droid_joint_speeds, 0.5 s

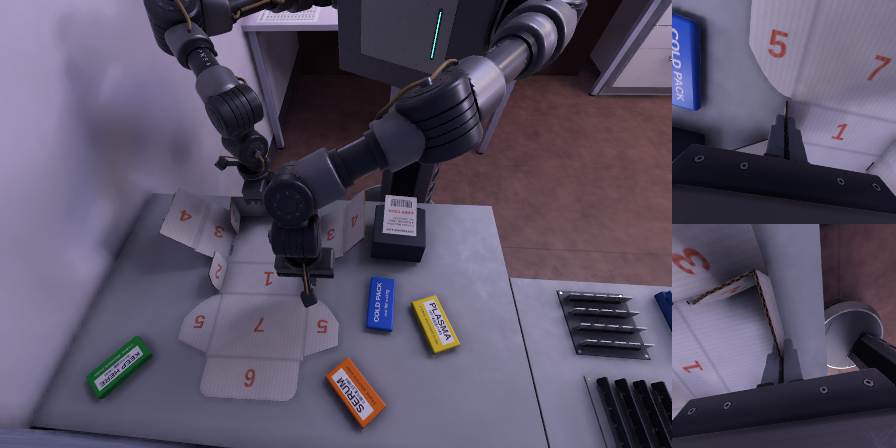R joints 95 19 -113 97 -68 2 47, 520 -148 48, 1 1 -100, -86 -51 -1, 3. L joints 94 -4 -125 51 -64 29 0, 628 73 51, -6 -4 -100, 51 -86 1, 3. Torso joints 711. Base. Camera 829 313 701, -45 -35 -82, -56 83 -5

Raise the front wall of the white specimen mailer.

[0.00, 0.00, 0.00, 0.01, 0.00, 0.00, 0.00, 1.00, 0.11, 0.09, 0.18, 0.46, -0.06, -0.38, 0.29, 0.97, 0.000, 0.000, 0.000, 0.000]
